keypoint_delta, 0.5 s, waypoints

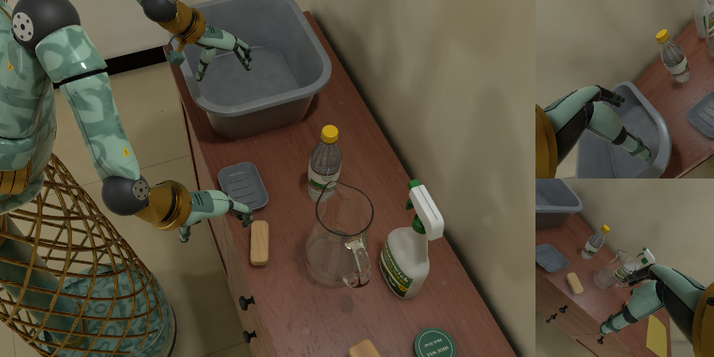R -83 743 403, 1 100 1, 94 -1 35, 79, tips 13 -5 105, 18 86 105, 3 88 106. L -87 797 782, 0 100 0, -94 0 -34, 81, tips 13 10 103, 18 -89 104, 3 -89 105. Camera 1042, 0 83 55, 100 0 0

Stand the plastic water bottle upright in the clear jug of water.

R562514590534507508505491515t500506500i500497500m500493500 L501501501499499500499499500
